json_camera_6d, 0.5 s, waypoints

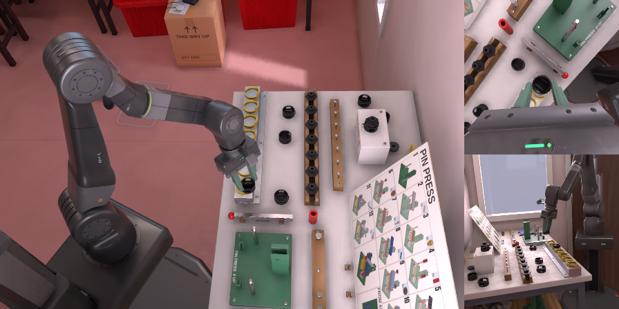R 39 72 1207, 26 70 67, -77 57 -29, 39. Base. Camera 1155, -11 -56 -82
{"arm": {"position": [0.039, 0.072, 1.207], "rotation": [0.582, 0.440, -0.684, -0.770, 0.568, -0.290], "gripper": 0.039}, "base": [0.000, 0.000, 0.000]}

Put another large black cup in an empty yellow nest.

{"arm": {"position": [0.024, 0.063, 1.253], "rotation": [0.540, 0.480, -0.691, -0.807, 0.530, -0.261], "gripper": 0.029}, "base": [0.000, 0.000, 0.000]}
